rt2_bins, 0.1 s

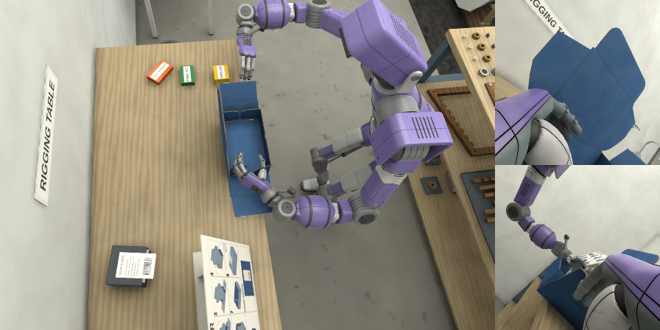R 473 -282 941, 19 54 -82, -10 84 53, 56, tips 15 11 124, 21 83 125, 4 83 125, -13 83 122. L 501 85 947, -1 -99 -11, -95 5 -30, 58, tips 16 -10 125, 21 -83 125, 4 -84 125, -12 -84 121. Base. Camera 647 597 2108, -10 -38 -92, -99 12 6

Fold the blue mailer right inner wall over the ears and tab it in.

0 146 129 128 132 126 131 106 128 128 128 128 128 128 128 128 128 128 128 128 128 128 128 128 128 128 128 128 124 127 128 130 127 128 129 127 129 128 129 128 128 128
